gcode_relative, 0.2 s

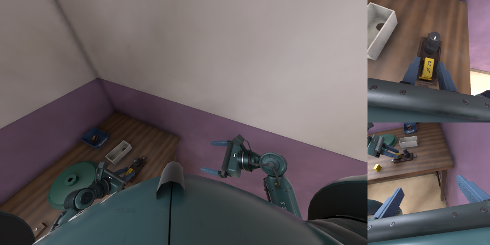R 327 -125 185, 44 71 -55, 87 -49 6, 110. L 342 242 42, 64 -37 -67, -50 -87 1, 36. Base. Camera 108 -6 639, 66 -5 -75, -7 -100 0

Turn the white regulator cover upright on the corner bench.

T2 G91 G1 X0.1 Y-0.1 Z3.0 A0.0 B0.0 C0.0 S40.6
